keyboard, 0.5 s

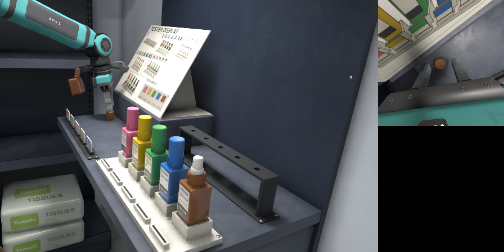R -278 305 1127, 21 98 3, 15 0 -99, 52. Camera 1165, 3 31 95, 100 -9 0

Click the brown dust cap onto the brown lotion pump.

> f29
